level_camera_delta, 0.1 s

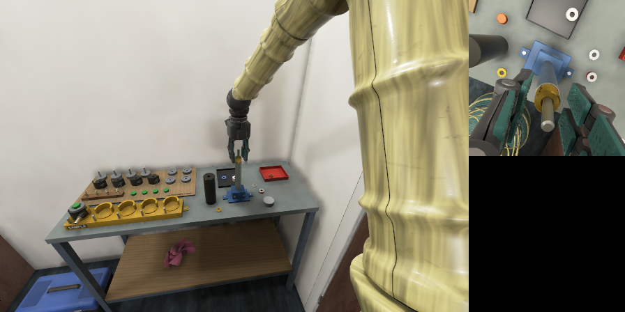R 16 391 665, 0 100 0, 96 0 28, 40. Head -25 31. Camera 618, 0 51 86, 100 0 0

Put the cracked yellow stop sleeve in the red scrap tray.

R500499500500500500473
